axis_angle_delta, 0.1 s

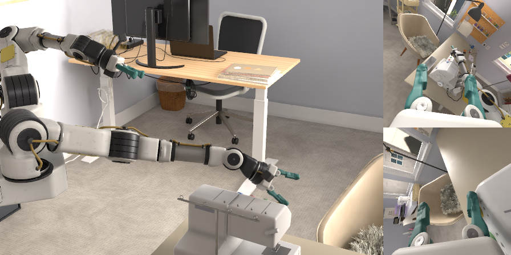R 777 -276 281, 80 -37 -47, -60 -45 -66, 72. L 420 101 563, 77 -51 -38, -44 -86 26, 72. Camera 87 -1497 1027, 28 88 -37, 95 -31 -1

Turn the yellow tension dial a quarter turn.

right position: 0.0 0.5 -0.3; rotation: -0.44 -0.11 0.89 0.1
left position: 0.0 0.0 0.0
